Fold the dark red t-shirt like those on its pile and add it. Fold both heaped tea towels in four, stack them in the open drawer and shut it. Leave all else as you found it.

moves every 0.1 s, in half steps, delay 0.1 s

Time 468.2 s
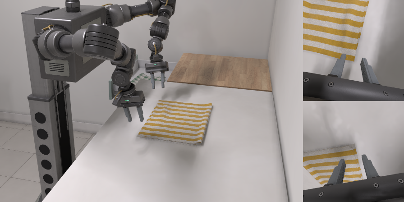C524 R488673582522597511406518528043e464575521 L512672669508589456404518519042e522583755

R501446524496518515500e516434548 L528436484517476512500e500410440
R502448526496518515504 L532442479517474512504e496416435
R506454528497516512500 L538452474517470512500
R506464528497514512505 L543466470515468514504
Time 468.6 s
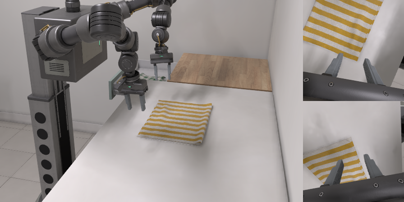C524 R488662587513599507408509539052e467562530 L518660665507594467400509504052e522566743

R508468531497514510500 L548472467514466512500
R510472533497514510504 L551478464514466512504
R508474534498514507500 L554478459514466509500
R508476534498514507503 L555480454514464509504
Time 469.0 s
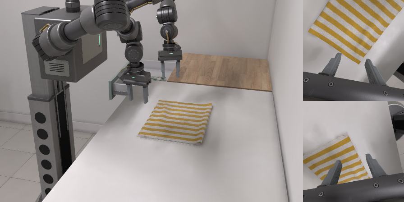C524 R490655594506600504413504548061e471554540 L529654658505598479402500478060e523558727

R507478532498512507500 L559482448513464508500
R508480534496512505503 L560484447513462508503
R508484534498510504500 L564488445512464506500
R509484536498510504503 L562490443510464507500e496504401
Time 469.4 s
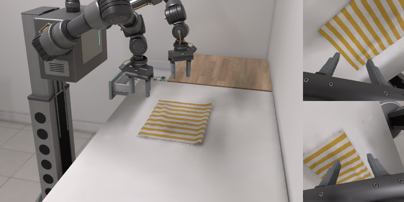C524 R492651600503600501417501556067e474550548 L541651647503599490411498454067e523557710

R508488534498508504500 L562492443509466506500
R506490531498508504500 L562492443510466503504
R506494528500506503500e508490531 L561494442508468501500
R506494528500506500500 L561496444507468502500
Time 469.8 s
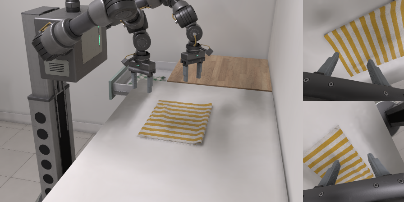C524 R493649607500600500420500560070e476549555 L553649636501600497425498434071e521561690

R508496527500504500500 L556498448507472502500
R506496525500502500503 L550498453506476501500
R504498515 L532498469502484499500
R499500506
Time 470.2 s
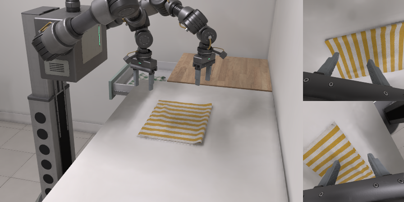C524 R495649611500600500421500561072e477548559 L562649627499600500436500423071e517567673

hold
L500500503
hold
hold
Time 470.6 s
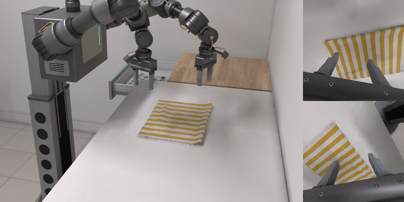C524 R494649611500600500421500561073e478548560 L563649626500600500437500422071e516569670

hold
hold
B500500499
B503500491
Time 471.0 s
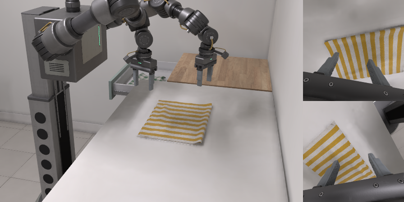C524 R494649611500600500421500561073e478548560 L563649626500600500437500422071e516569670

B509500476
R500500497500502500500 L501500494 B515499458
R502502493 B520499443
L501504492503502500500 B524499434
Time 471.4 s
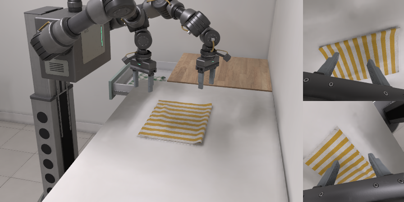C524 R494649600500600500429500570073e472548551 L564649608500600499429499429071e521569656

L499500496 B526498430
R499500498 B525498431
B522499437
B518499451
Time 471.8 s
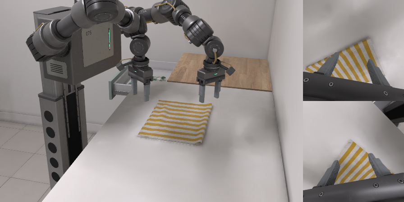C524 R491649579500600500444500583073e459548535 L560649573500600501416500445071e527569629

B512499465
R500498507 L500498507 B506500482
hold
R500498507
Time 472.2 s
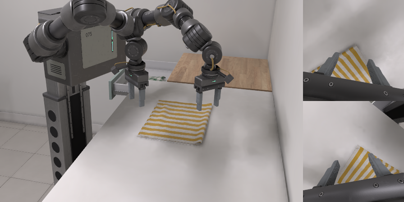C524 R489649573500600500449500586073e455548531 L558649562500600501413500451071e529569620

L501498504
hold
hold
hold
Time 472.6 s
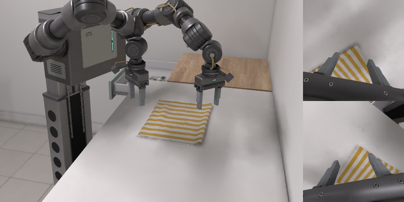C524 R489649573500600500449500586073e455548531 L558649563500600500413500451071e529569620

hold
hold
R502506503 L497506502
R504514505 L494514502500500500503
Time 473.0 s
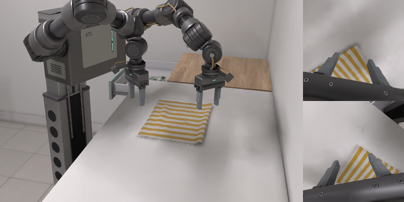C524 R489649573500600500449500586073e455548531 L558649563500600500413500451071e529569620

R507522510 L492522503
R508528514500500500504 L491528504500498500500
R510536517 L489536506
R510542517500500500505 L488544507
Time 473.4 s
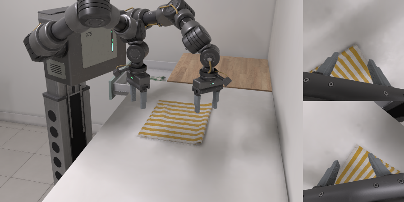C524 R490655576500600500449500586075e459552533 L556654564500600500413501450074e531571622

R510550517 L485550506498498501500
R510554517 L485554506
R511556514 L486556505
R510558513e531542514 L489560506
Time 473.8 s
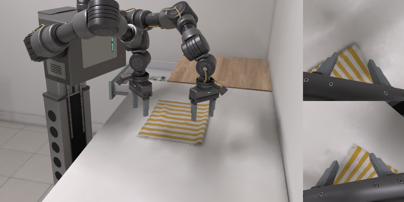C524 R493665579500600500449500586078e466561535 L553665565500600500414500449074e535576623

R504560509 L492560503
R502562506499500498503 L494562502
R501560504 L498560501500498500500
R501558502 L498558501
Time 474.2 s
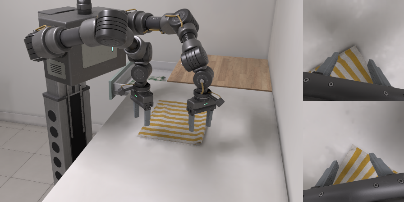C524 R493677580500600500449500586081e472570537 L552677566500600500414500449074e537584622

R500552500 L500554500
R500550500 L500550500e498544494
R500542500 L499542498e501540494
R500536500 L500534500e496532498
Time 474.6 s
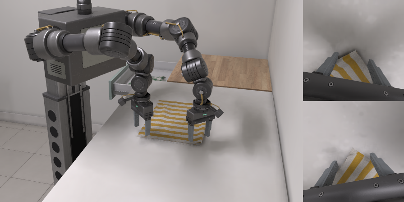C524 R493687581500600500449500586081e474579537 L552687565500600500414500448074e536593621

R500526500 L500528500e499526496
R498520501 L500518500e499518498
L498510501e500510500
R500504500 Le502500499
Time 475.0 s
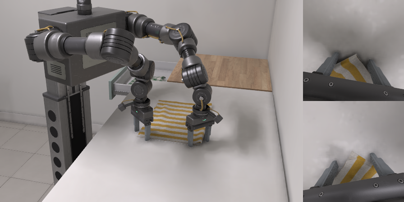C524 R493691581500600500449500586081e475583537 L552691565500600500414500449074e536596621

hold
R500504500500500500490 L500502500500500500493
hold
hold
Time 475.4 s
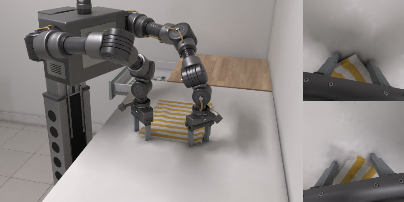C524 R493691581500600500449500586078e475583537 L552691565500600500414500449067e536596621

hold
hold
R500504497500500500491 L500502500500500500492
hold
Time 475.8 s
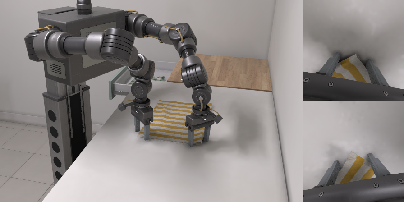C524 R493691581500600500449500586062e475583537 L552691566500600500414500449059e536596621

hold
hold
R499504498500500500491 L500502500500500500492
hold
hold
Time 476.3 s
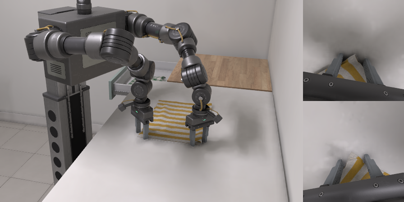C524 R493691581500600500449500586053e475583537 L552691566500600500414500449051e536596621

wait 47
R500504500500500500492 L500502500500500500490
hold
R500504500500500500492
hold
R499504498500500500490 L500502500501500502493
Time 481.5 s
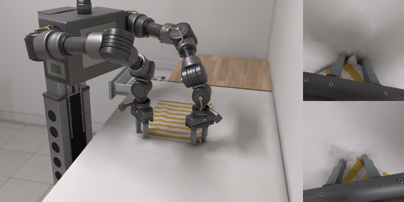C524 R493691581500600500449500586046e475583537 L552691566500600500414500449041e536596621

hold
L500502500500500500500
L500502500500500500497
hold
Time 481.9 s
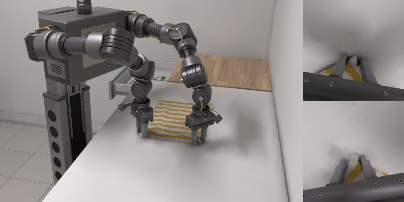C524 R493691581500600500449500586035e475583537 L552691566500600500414500449034e536596621

hold
hold
R500504500500500500490 L500502500500500500494
hold
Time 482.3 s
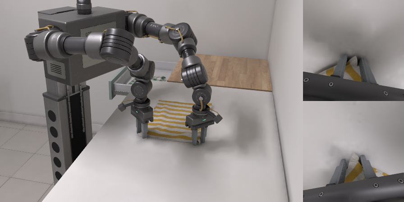C524 R493691581500600500449500586036e475583537 L552691566500600500414500449026e536596621

hold
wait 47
R502504499500500500492 L502502499500500500491
hold
hold
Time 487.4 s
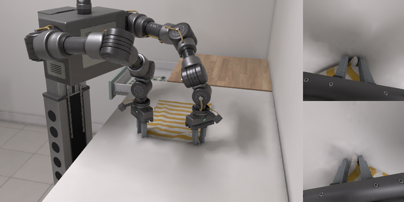C524 R493691581500600500449500586026e475583537 L552691566500600500414500449025e536596621

hold
hold
hold
R500504497500500500492 L502502499500500500493
hold
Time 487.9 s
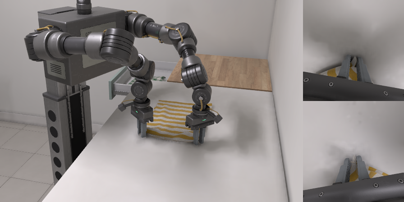C524 R493691581500600500449500586009e475583537 L552691566500600500414500449009e536596621

R500504500 L500502500500500500497
hold
L500502500500500500506
hold
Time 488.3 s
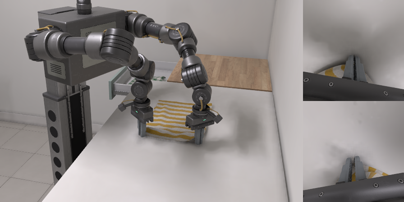C524 R493691581500600500449500586009e475583537 L552691566500600500414500449003e536596621

R500504500500500500495 L500502500500500500495
R500504500500500500495
hold
hold
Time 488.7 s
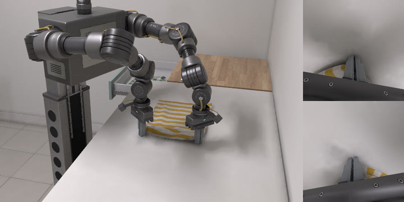C524 R493691581500600500449500586003e475583537 L552691566500600500414500449002e536596621

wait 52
R501486502e500484507 L504486502
R502468506497500500500e500466510 L505468506498500501500
R504452509e499456516 L506450508496498501500
R504448512496498501500 L506446511
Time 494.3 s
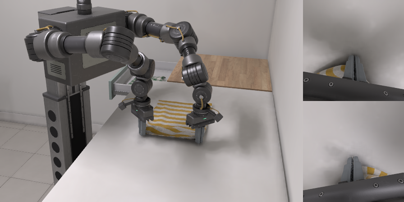C524 R494688581500600499449501586003e475578539 L552688566500600500414499449002e538592623

R504446509 L506446511497498500500
R505446506497498502500 L506446511497498500500
R504444505497498502500 L507444510496498501500
R505442506496496501500 L508440511494498502500
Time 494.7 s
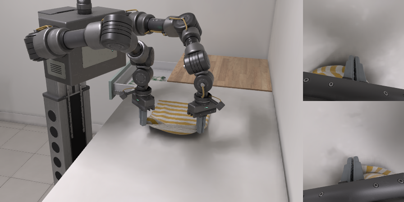C524 R495678583500600497448502585003e474571541 L553678568500600497415498447002e541586627

R504438505496496501500 L508438514495496504500
R505436504494496502500e486442521 L509436516496494501500
R504436499494496502500 L508436514496494501500
R506434498493494500500 L509434516494494502500
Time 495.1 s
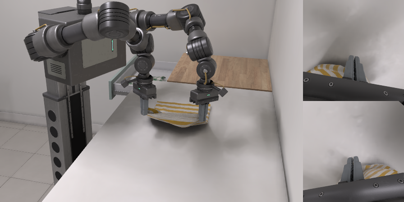C524 R496666583499600494446504584003e472561544 L555666571499600494416495445002e545577633

R505432496493492500500 L510432520492492503500
R506428495491490502500 L510428520491490502500
R506428495490488503500 L511428522490490500500
R508428494490486503500e476442531 L511428522490488500500
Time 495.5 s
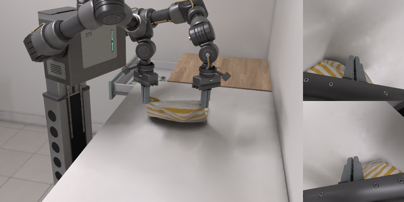C524 R497651582499599488441509580003e467547549 L557651575498599488420491441002e549567644

R508428491488484501500e471440532 L511426522490484500500
R507426490488484501500 L511426522488482501500
R509426488488482501500 L511426522488482501500
R510426487486482501500 L510426520488482501500
